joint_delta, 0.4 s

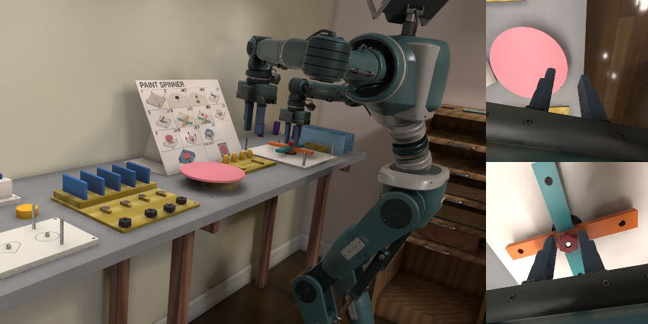R joints 63 32 -76 107 -112 96 165, 411 -98 58, 0 0 -100, -100 6 0, 31. L joints 70 98 -67 133 -85 90 -69, 284 380 178, 0 -1 -100, -97 26 0, 32. Torso joints 390. Base. Camera -350 1370 389, 53 -81 -25, -81 -57 10

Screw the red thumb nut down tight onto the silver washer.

R503500497498503500478510 B500500500
